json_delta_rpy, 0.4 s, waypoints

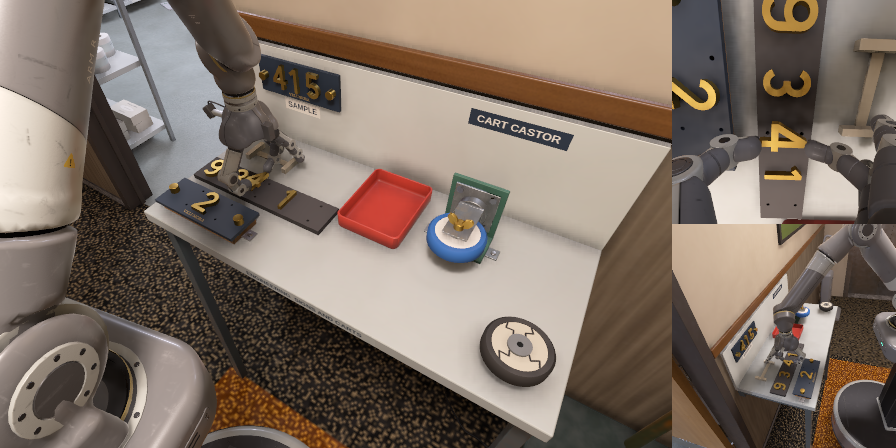R 586 107 46, 0 0 -100, 97 -23 0, 46, tips 0 -37 159, 30 107 171, 0 33 161, -30 106 171. Base. Camera 26 -304 597, 64 27 -72, 35 -93 -4

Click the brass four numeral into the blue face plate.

{"arm": {"position": {"x": -40.3, "y": 54.8, "z": 20.4}, "rotation": {"roll": 0.1, "pitch": 0.0, "yaw": 0.4}, "grip": 0.21, "thumb": {"thumb_x": 0.0, "thumb_y": 5.0, "thumb_z": -1.9}, "index": {"index_x": 0.0, "index_y": -8.5, "index_z": 4.3}, "middle": {"middle_x": 0.0, "middle_y": -8.0, "middle_z": -2.4}, "ring": {"ring_x": 0.0, "ring_y": -7.0, "ring_z": 4.0}}}
